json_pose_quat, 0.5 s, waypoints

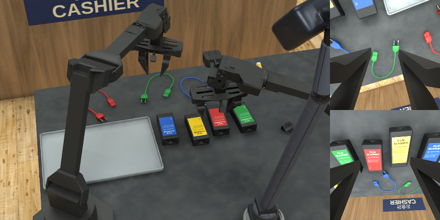R 315 69 949, 31 2 -95, -8 100 0, 66. L 475 220 977, 5 6 -100, 28 96 7, 36. Camera -804 311 1957, 75 -7 -66, -11 -99 -2
{"right": {"position": [0.315, 0.069, 0.949], "rotation": [0.155, -0.041, 0.987, 0.005], "gripper": 0.066}, "left": {"position": [0.475, 0.220, 0.977], "rotation": [0.022, 0.140, 0.989, 0.032], "gripper": 0.036}}

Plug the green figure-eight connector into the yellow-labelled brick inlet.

{"right": {"position": [0.299, 0.102, 0.886], "rotation": [0.249, -0.060, 0.967, 0.012]}, "left": {"position": [0.556, 0.185, 0.862], "rotation": [0.006, 0.227, 0.974, 0.002]}}
